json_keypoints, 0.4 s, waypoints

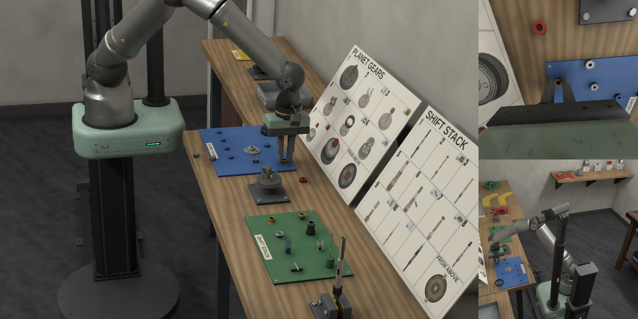R 407 434 18, 0 0 -100, 1 -100 0, 14. Base. Camera 2030 -78 865, -87 21 -45, 22 98 3
{"arm": {"points": [406.4, 434.2, 138.3, 406.5, 451.4, 18.3, 407.0, 417.0, 18.3]}, "base": [0.0, 0.0, 0.000]}

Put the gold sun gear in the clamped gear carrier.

{"arm": {"points": [406.4, 434.1, 149.2, 406.6, 444.4, 29.2, 406.9, 423.9, 29.2]}, "base": [0.1, -0.2, 0.000]}
